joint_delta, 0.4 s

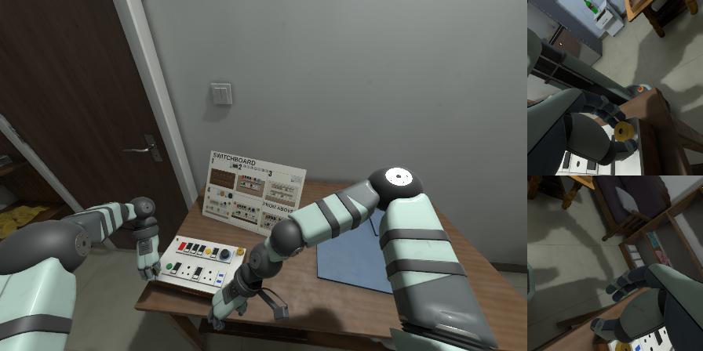R joints 113 29 67 132 31 -4 -82, 301 17 880, -1 0 -100, -12 99 0, 35, tips 13 16 105, 20 63 106, 5 63 105, -8 34 55. L joints 111 6 -7 59 -49 -87 -136, 494 242 845, 0 0 -100, 100 9 0, 25, tips 13 -20 104, 20 -58 105, 5 -58 105, -9 -34 55. Torso joints 663. Base. Camera 140 -21 1412, 78 -21 -59, -26 -97 0

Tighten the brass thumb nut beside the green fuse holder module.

R500499500499500499500499t500500500i500500500m500500500r500500500 L507529529512533512539491t500494500i500508500m500501499r500500500
